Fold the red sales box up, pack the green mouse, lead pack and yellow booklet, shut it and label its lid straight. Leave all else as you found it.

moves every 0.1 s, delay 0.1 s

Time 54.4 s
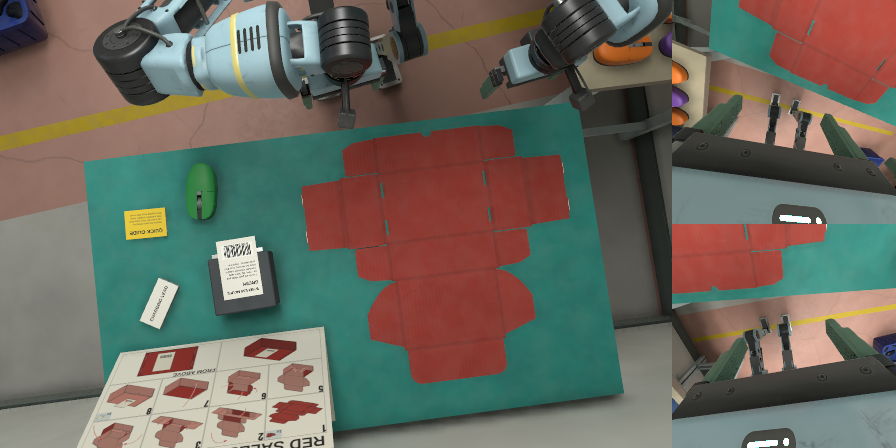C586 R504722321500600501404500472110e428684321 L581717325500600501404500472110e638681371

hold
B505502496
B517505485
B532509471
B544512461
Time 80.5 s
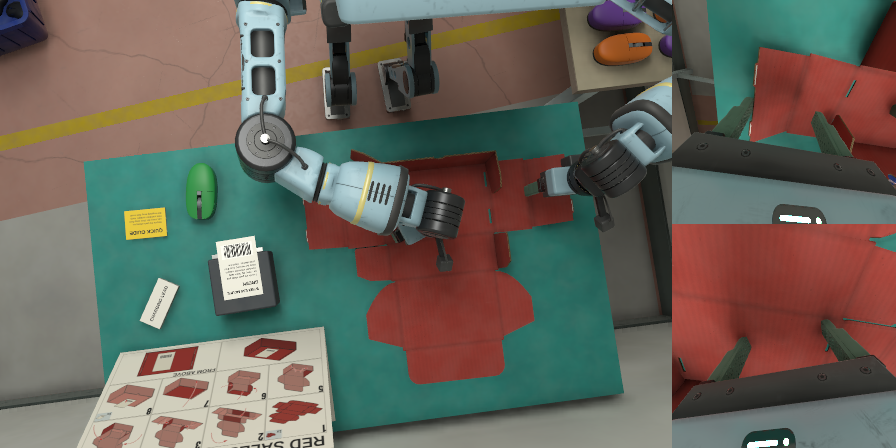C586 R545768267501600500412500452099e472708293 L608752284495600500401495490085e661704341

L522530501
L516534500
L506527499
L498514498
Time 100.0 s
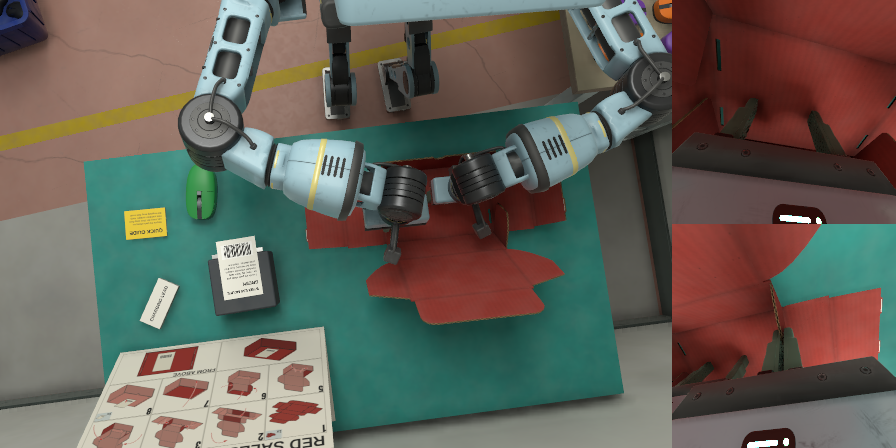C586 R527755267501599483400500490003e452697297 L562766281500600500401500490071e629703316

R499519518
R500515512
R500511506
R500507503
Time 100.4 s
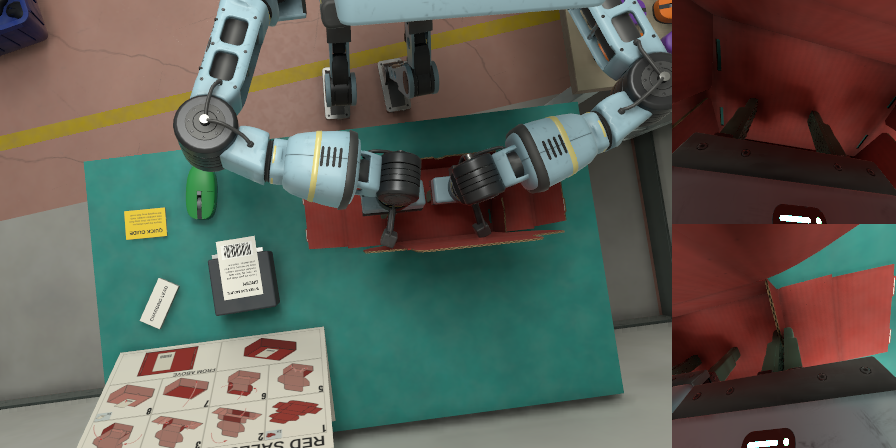C586 R527759272501599484400500490003e451699297 L562766281500600500401500490071e629703316

hold
hold
L501506499
L502494498
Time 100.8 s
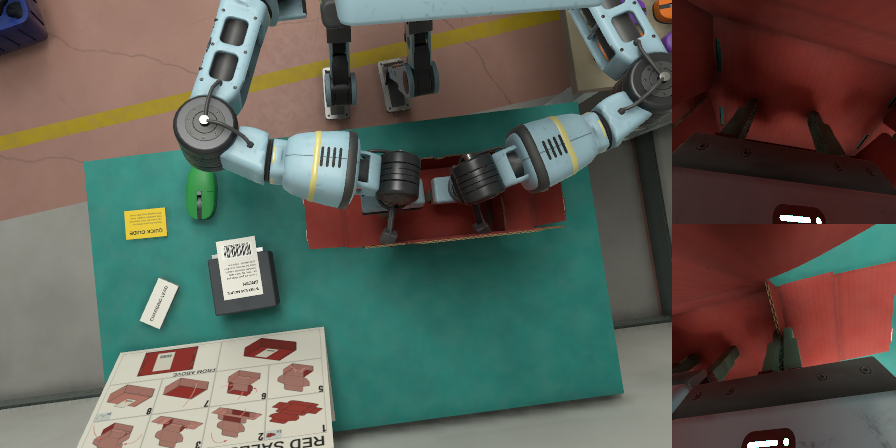C586 R527759273502599485401500490002e451699297 L562766281500600500401500490071e629703316

L504473497
L507453497499500501491e506475508
L511446497500500502500e509472511
L515447497500500504486
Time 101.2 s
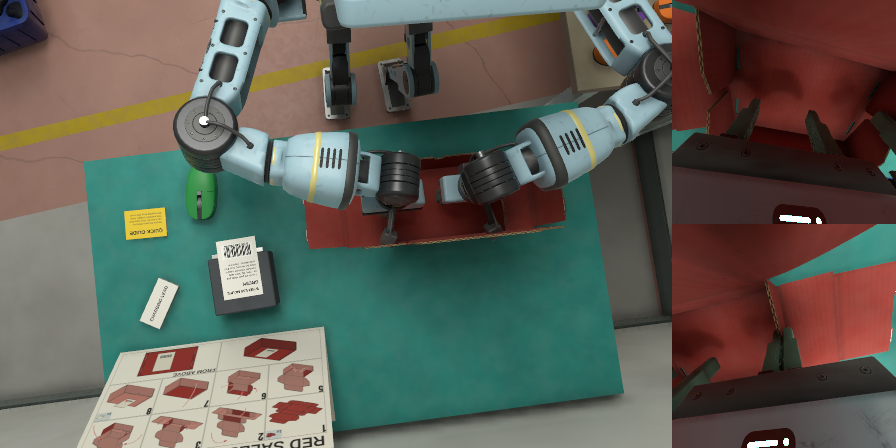C586 R527759273502599485401500490002e451699297 L565750280499600500401499490062e631695319

L524453497500500506500
L533460498499500507489
L542470498499500508500
L547479498499500509491
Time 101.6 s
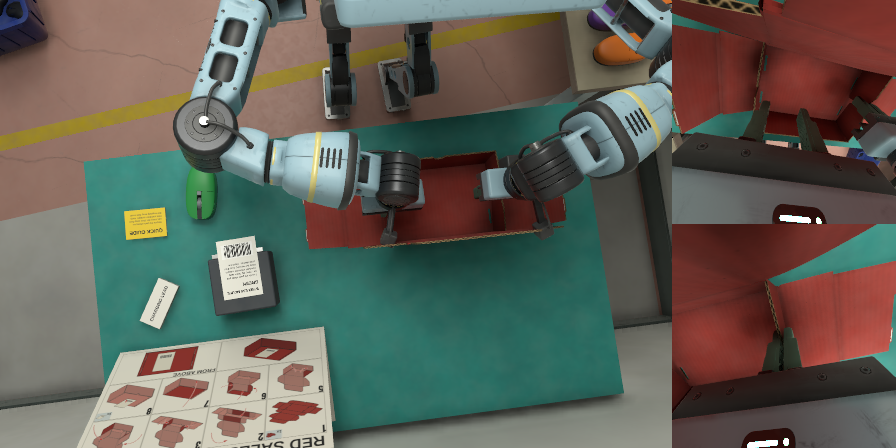C586 R527759273502599485401500490002e451699297 L578732279488599498401488490039e643691327

L551487499500500510500e538509529
L553492500500500510494e536510531
L552499502499500511500e535515533
L551506503499500512496e532518533
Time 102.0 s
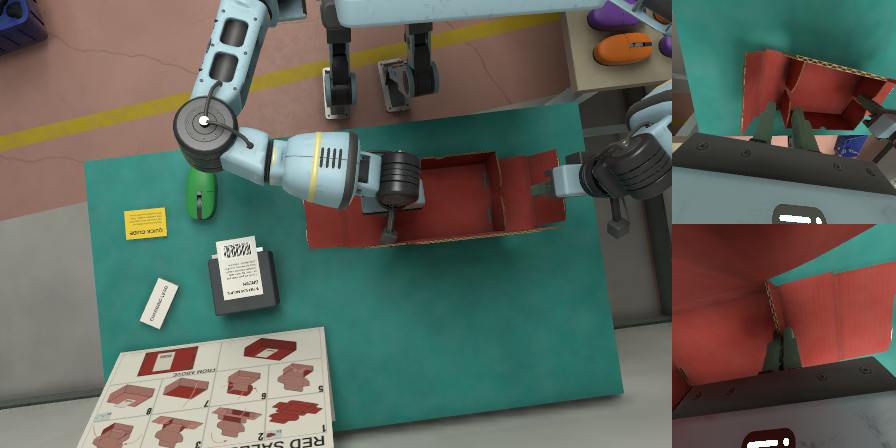C586 R527759273502599485401500490002e451699297 L600728280471596497405471490024e659696340

L547514504499500513500
L539520504499500515504
L526529503499500517500
L515535502498500518500
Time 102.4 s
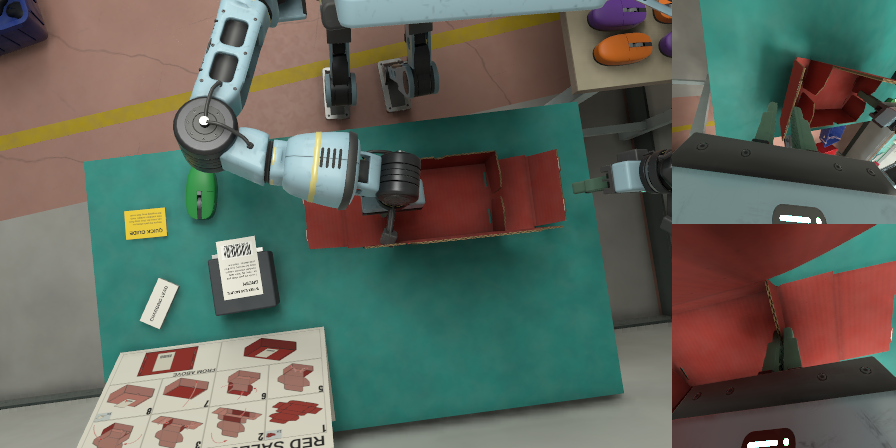C586 R527759273502599485401500490002e451699297 L617736282450587495414450491024e670707353

L507531501498500514500
L503522500499500509500
L500512499
hold
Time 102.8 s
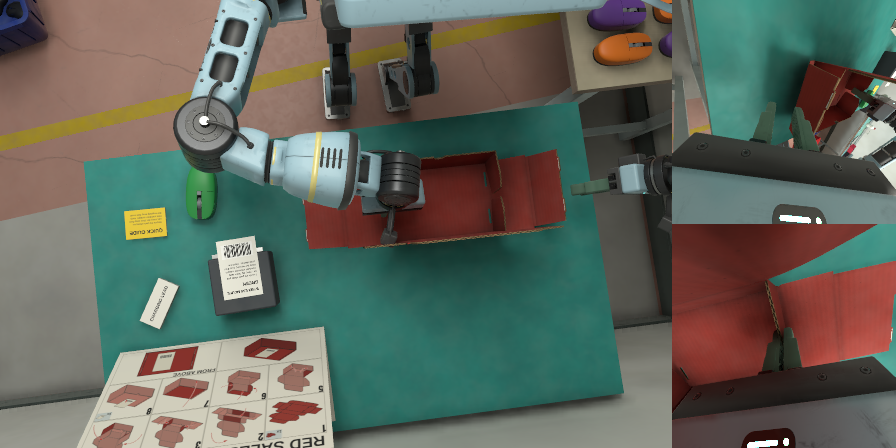C586 R527759273502599485401500490002e451699297 L619746282438578494423437492024e673714358

L500500500500500500500
L500500500
L499501500500500500503
L494505499500500501500
L487510499500500502505
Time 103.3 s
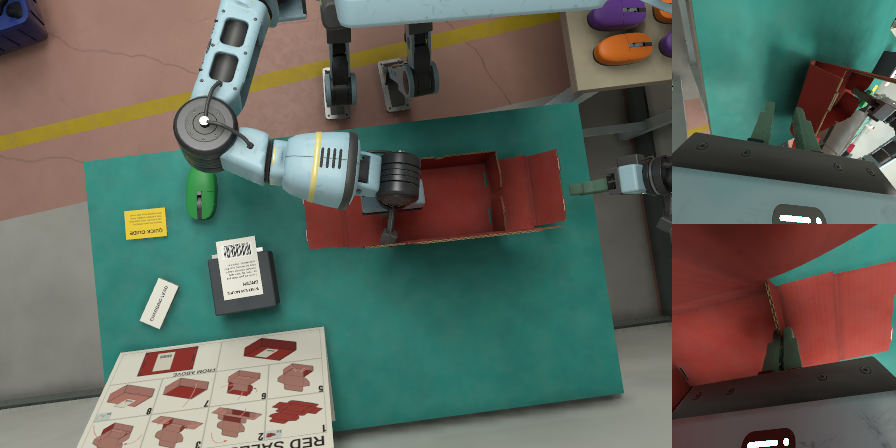C586 R527759273502599485401500490002e451699297 L618746282437577493423437493027e673714358

L475514498500500503500e497503493
L464513497500500504505e495503489
L458505496500500503500e493501486
L456497496500500501506
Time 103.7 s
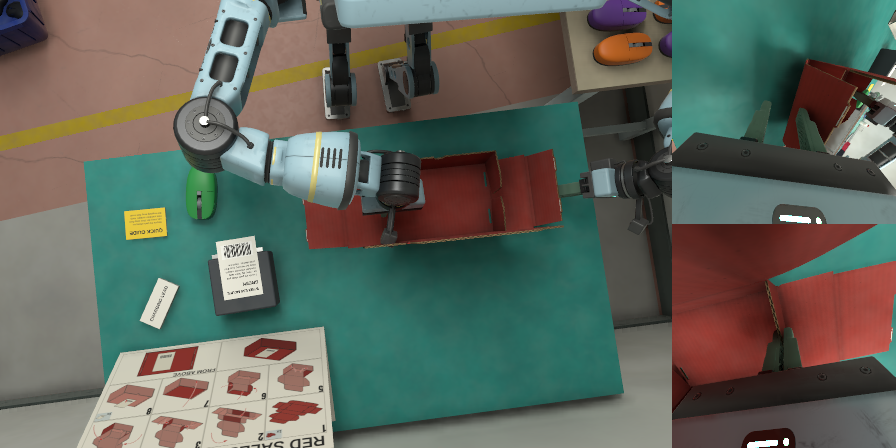C586 R527759273501599485401500490002e451699297 L604751281434574494426433492037e671715354

L456493495
L456495496500500500506
L457499495499499496500
L461503495498498492500e483487476
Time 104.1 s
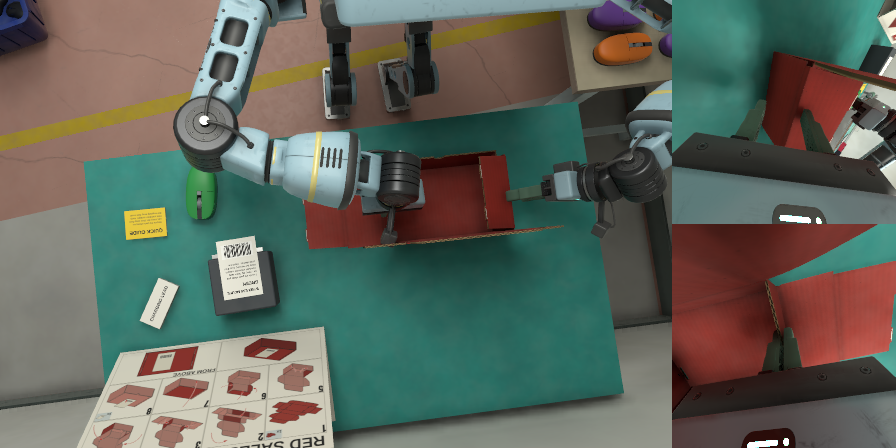C586 R527759273501599485401500490002e451699297 L585748279435576492425435492048e665714344

L475505495497497488500
L489506495495496484500
L496505495494495482500
L496505494493495483500
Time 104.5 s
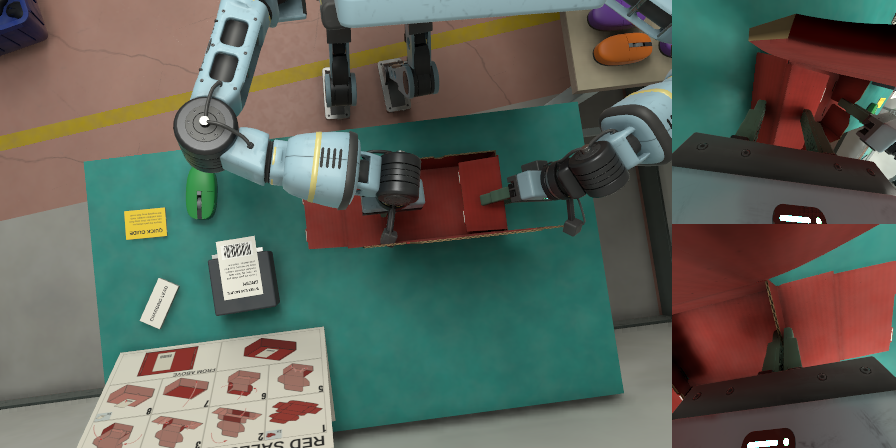C586 R527759273501599485400500490002e451699297 L579750277454587484413452491050e660706338

L497506494492496483500
L498508493491497484490
L499510493490497484490
L499512493489497485490
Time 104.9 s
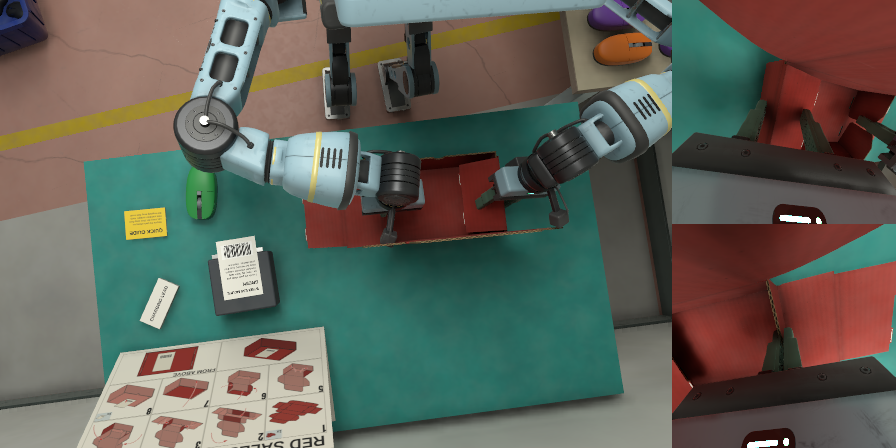C586 R527759273501599485400500491002e451699297 L580752275479593471404475490043e654700334

L500515493489498485490
L502519492490499486469e486494489
L505521494494499489500
L505523496497500492490
